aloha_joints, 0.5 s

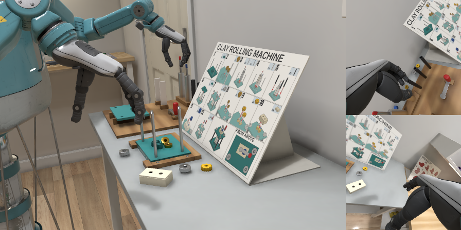R joints 27 38 -24 130 26 -98 40, 439 -228 211, 0 0 -100, 100 0 0, 96, tips 15 -12 123, 21 106 124, 4 106 125. L joints 0 55 13 110 47 -72 15, 438 472 186, 0 3 -100, -100 -10 0, 22, tips 15 -28 124, 24 -65 125, 6 -65 125. Torso joints 381. Base. Camera 679 -814 393, -20 94 -29, 98 18 -8
[0.003, 0.963, 0.223, 1.919, 0.828, -1.258, 0.256, 0.23, 0.015, -0.028, 0.124, 0.024, -0.065, 0.125, 0.006, -0.065, 0.125, 0.468, 0.655, -0.423, 2.272, 0.456, -1.707, 0.705, 1.00, 0.015, -0.012, 0.123, 0.021, 0.106, 0.124, 0.004, 0.106, 0.125, 0.381, 0.000, 0.000, 0.000]

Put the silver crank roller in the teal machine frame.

[-0.014, 1.067, 0.415, 1.613, 1.055, -1.219, -0.003, 0.23, 0.015, -0.028, 0.124, 0.024, -0.066, 0.125, 0.006, -0.066, 0.125, 0.468, 0.655, -0.423, 2.272, 0.455, -1.708, 0.705, 1.00, 0.015, -0.012, 0.123, 0.021, 0.106, 0.124, 0.004, 0.106, 0.125, 0.381, 0.000, 0.000, 0.000]
